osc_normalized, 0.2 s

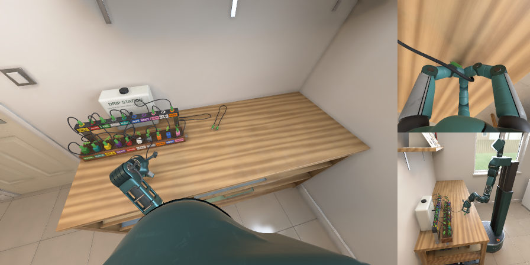R 437 185 34, 10 -1 -100, -99 7 -10, 0, tips 0 -5 137, 7 4 137, -7 4 137. Base. Camera 104 -19 709, 62 -15 -77, -24 -97 0

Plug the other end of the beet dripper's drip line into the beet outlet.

[-0.064, -0.074, -0.010, 0.012, 0.090, 0.009, 1.00, 0.000, 0.000, 0.000, 0.000, 0.000, 0.000, 0.000, 0.000, 0.000, 0.000, 0.000, 0.000]
